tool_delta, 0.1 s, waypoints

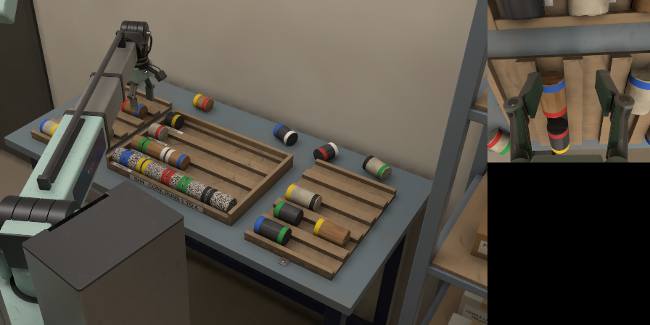R -304 1003 1661, 0 100 0, -57 0 -82, 60. Base. Camera 1082, 1 60 80, 100 -1 0

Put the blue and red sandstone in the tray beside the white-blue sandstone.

R433469517500500500500 B500500500
